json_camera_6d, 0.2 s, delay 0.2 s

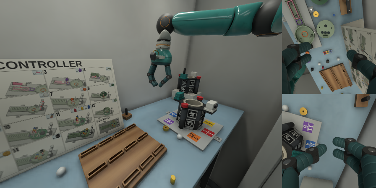R 81 -47 444, -7 94 33, -82 -24 52, 10, tips 0 -13 142, 12 14 144, -12 14 144. L -381 -14 45, 0 94 34, -28 -33 90, 62, tips 0 40 145, 12 -39 146, -12 -39 146. Base. Head -46 20. Camera 290, 0 -94 -34
{"right": {"position": [0.081, -0.047, 0.444], "rotation": [-0.569, 0.235, -0.788, -0.820, -0.239, 0.520], "gripper": 0.010, "thumb": [0.000, -0.013, 0.142], "index": [0.012, 0.014, 0.144], "middle": [-0.012, 0.014, 0.144]}, "left": {"position": [-0.381, -0.014, 0.045], "rotation": [-0.961, 0.096, -0.258, -0.275, -0.330, 0.903], "gripper": 0.062, "thumb": [0.000, 0.040, 0.145], "index": [0.012, -0.039, 0.146], "middle": [-0.012, -0.039, 0.146]}, "base": [0.000, 0.000, 0.000], "head": [-0.800, 0.351]}

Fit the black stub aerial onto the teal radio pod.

{"right": {"position": [-0.016, -0.032, 0.451], "rotation": [-0.290, 0.256, -0.922, -0.952, -0.174, 0.251], "gripper": 0.024, "thumb": [0.000, -0.022, 0.146], "index": [0.012, 0.021, 0.147], "middle": [-0.012, 0.020, 0.147]}, "left": {"position": [-0.381, -0.014, 0.045], "rotation": [-0.961, 0.097, -0.258, -0.275, -0.330, 0.903], "gripper": 0.063, "thumb": [0.000, 0.041, 0.146], "index": [0.012, -0.039, 0.146], "middle": [-0.012, -0.040, 0.146]}, "base": [0.000, 0.000, 0.000], "head": [-0.799, 0.351]}
